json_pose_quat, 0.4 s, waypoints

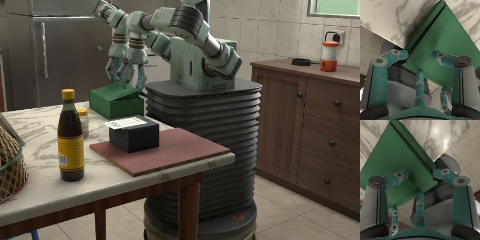R 381 -72 118, 7 4 -100, -94 -32 -8, 57, tips 0 -35 147, 33 19 147, -31 18 147. L 383 86 118, 7 -5 -100, 94 -33 8, 54, tips 0 35 147, 31 -18 146, -30 -17 146. Base. Camera 1045 1589 453, -48 -83 -27, -87 50 2
{"right": {"position": [0.381, -0.072, 0.118], "rotation": [0.036, -0.812, 0.583, -0.016], "gripper": 0.057, "thumb": [0.000, -0.035, 0.147], "index": [0.033, 0.019, 0.147], "middle": [-0.031, 0.018, 0.147]}, "left": {"position": [0.383, 0.086, 0.118], "rotation": [0.039, 0.815, 0.578, 0.015], "gripper": 0.054, "thumb": [0.000, 0.035, 0.147], "index": [0.031, -0.018, 0.146], "middle": [-0.030, -0.017, 0.146]}, "base": [0.000, 0.000, 0.000]}

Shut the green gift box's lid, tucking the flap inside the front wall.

{"right": {"position": [0.387, -0.080, 0.120], "rotation": [0.125, -0.806, 0.577, 0.037], "gripper": 0.054, "index": [0.031, 0.018, 0.146]}, "left": {"position": [0.387, 0.091, 0.121], "rotation": [0.127, 0.804, 0.580, -0.036], "index": [0.030, -0.017, 0.147], "middle": [-0.030, -0.017, 0.147]}}
